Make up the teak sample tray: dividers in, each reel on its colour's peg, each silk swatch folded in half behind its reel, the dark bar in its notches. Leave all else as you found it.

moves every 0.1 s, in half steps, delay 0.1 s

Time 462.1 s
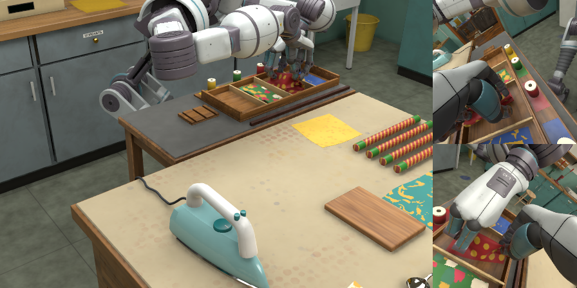C531 R569684678501600500576499565000t518549653i528562655m505562655e470629579 L553690698496600504576500566024t522464653i530420655m506420654e606677811

hold
hold
hold
Lt500497500i500504500m500503500
Lt500495500i500506500m500505500
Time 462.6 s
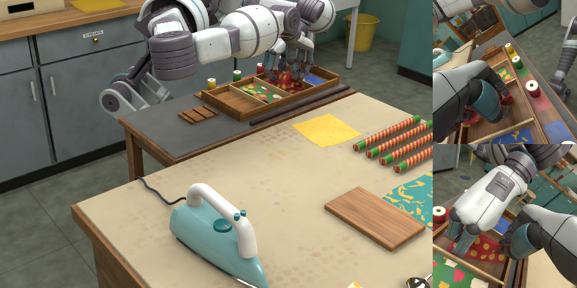C531 R569684678501600500576499565000t518549653i528562655m505562655e470629579 L553691698496600504575500566024t522464653i530420655m506420654e606678810

hold
Lt500496500i500506500m500505500
Lt500496500i500506500m500505500
Lt500496500i500506500m500505500
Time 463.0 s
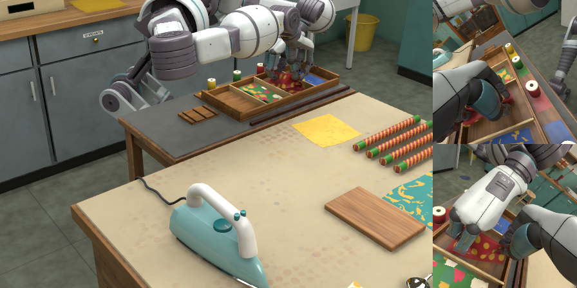C531 R569684678501600500576499565000t518549653i528562655m505562655e470629579 L553691698496600504575500566012t522459653i530427655m506426654e606678810

Lt500496500i500506500m500505500
Lt499496500i500506500m500505500
Lt499496500i500507499m500505500
Lt500496500i500507499m500505500
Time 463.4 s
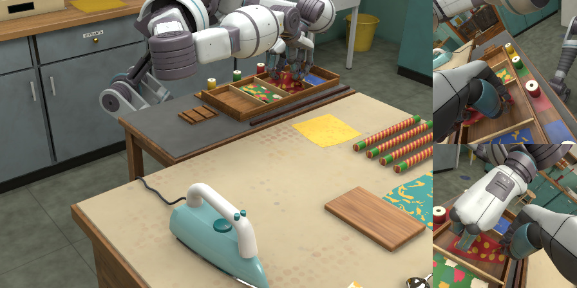C531 R569684678501600500576499565000t518549653i528562655m505562655e470629579 L553691698496600504575500566001t521454653i530434655m506432655e606678810

Lt500495500m500505500
Lt500494500m500505500
Lt500497499i499503499m500501500
Lt501487496i499510497m500504498
